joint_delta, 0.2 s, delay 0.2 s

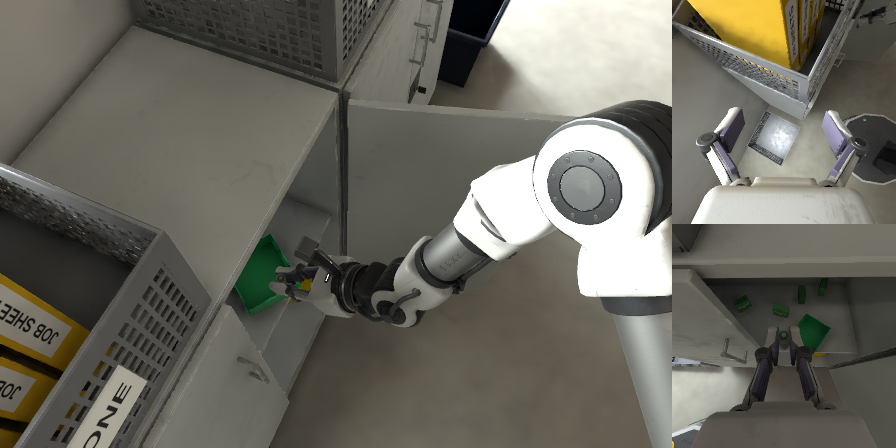R joints 133 31 120 155 -37 -18, 620 -339 795, 80 17 -57, 21 -98 0, 12. L joints 169 12 94 27 -48 102, 590 222 1146, 48 -48 -73, -81 -56 -16, 96. Torso joints 495. Camera 382 -147 1540, 27 -38 -89, -84 -55 -2

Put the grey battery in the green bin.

R511502504505507495496 L503498491496489508500 T481
